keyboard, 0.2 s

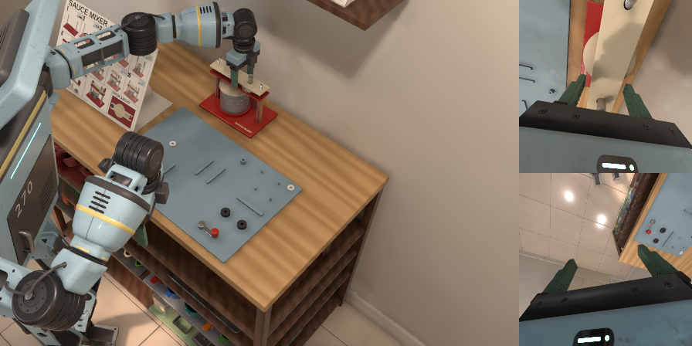R -183 1053 734, 0 100 0, 15 -1 99, 110. L 8 1286 1457, 0 100 0, 63 0 78, 68. Base. Camera 1450, 4 77 63, 100 -5 0

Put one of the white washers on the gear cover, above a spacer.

-
